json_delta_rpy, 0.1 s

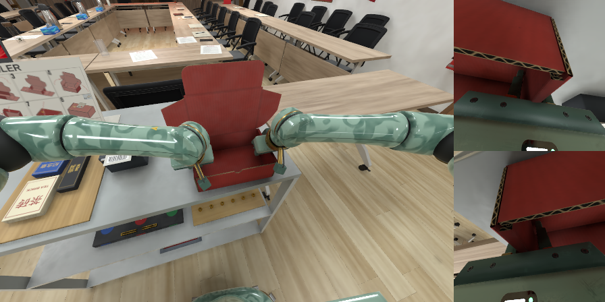R 557 -185 25, 45 5 -89, -11 99 0, 26. L 532 56 23, 42 7 -91, -12 99 2, 25. Base. Head -8 48. Camera 213 -11 437, 66 -9 -75, -13 -99 0

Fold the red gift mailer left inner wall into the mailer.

{"right": {"position": {"x": 0.0, "y": 0.6, "z": 21.7}}, "left": {"position": {"x": 0.8, "y": -0.7, "z": 23.0}, "grip": 0.24}}
